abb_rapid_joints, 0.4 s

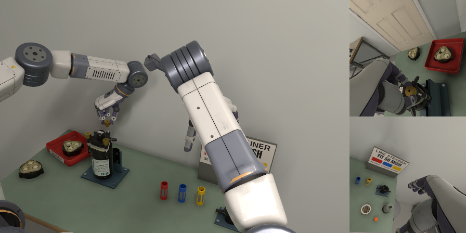R joints 104 53 -69 113 -101 98 -123, 514 -217 473, 0 0 -100, 100 0 0, 96, tips 15 -12 123, 21 106 124, 4 106 125, -13 107 122, -28 104 102. L joints 99 18 -122 49 106 -110 162, 618 284 235, 0 0 -100, 75 -66 0, 7, tips 15 -31 124, 15 -62 125, 7 -45 63, -10 -43 56, -22 -42 51. Torso joints 762. Camera 13 -544 875, 66 55 -52, 67 -74 6
T_ROB_R: MoveAbsJ [104.1,53.1,-68.6,113.2,-101.5,97.8,-123.3], vmax, fine, tool0;
T_ROB_R: g_MoveTo 96.0;
T_ROB_R: Set_thumb [14.9,-12.0,123.1];
T_ROB_R: Set_index [21.1,105.6,124.2];
T_ROB_R: Set_middle [3.9,106.3,125.3];
T_ROB_R: Set_ring [-12.5,106.7,121.6];
T_ROB_R: Set_little [-28.1,104.4,102.2];
T_ROB_L: MoveAbsJ [99.2,18.3,-122.0,48.7,105.6,-110.5,162.0], vmax, fine, tool0;
T_ROB_L: g_MoveTo 7.2;
T_ROB_L: Set_thumb [15.2,-31.1,124.0];
T_ROB_L: Set_index [15.4,-61.8,125.2];
T_ROB_L: Set_middle [6.5,-44.9,63.1];
T_ROB_L: Set_ring [-10.3,-42.7,56.1];
T_ROB_L: Set_little [-21.9,-41.7,51.0];
Set_torso [761.6];

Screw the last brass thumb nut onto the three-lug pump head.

T_ROB_R: MoveAbsJ [104.1,53.1,-68.6,113.2,-101.4,97.8,-123.3], vmax, fine, tool0;
T_ROB_L: MoveAbsJ [97.9,18.2,-121.7,48.3,104.8,-109.4,162.2], vmax, fine, tool0;
T_ROB_L: g_MoveTo 0.0;
T_ROB_L: Set_thumb [16.0,-41.5,120.9];
T_ROB_L: Set_index [16.5,-50.9,122.3];
T_ROB_L: Set_middle [6.3,-44.8,62.8];
T_ROB_L: Set_ring [-10.7,-43.0,56.8];
T_ROB_L: Set_little [-21.3,-40.9,51.8];
